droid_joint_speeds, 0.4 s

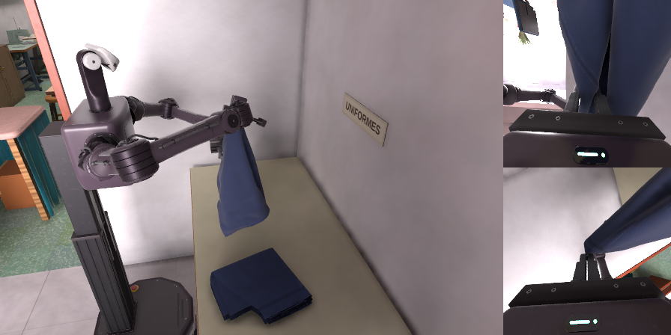R joints 130 54 -120 99 0 54 -146, 518 -47 594, -2 95 -30, -34 -29 -90, 2. L joints 59 53 -71 106 -17 35 64, 489 -19 391, 2 -100 -6, 100 2 0, 25. Torso joints 835. Base. Camera 385 -1174 1033, 15 84 -52, 98 -19 -1

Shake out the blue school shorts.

[0.00, 0.00, 0.00, 0.00, 0.00, 0.00, 0.00, 0.99, 0.00, 0.00, 0.00, 0.00, 0.00, 0.00, -0.01, 0.86, 0.000, 0.000, 0.000, 0.000]
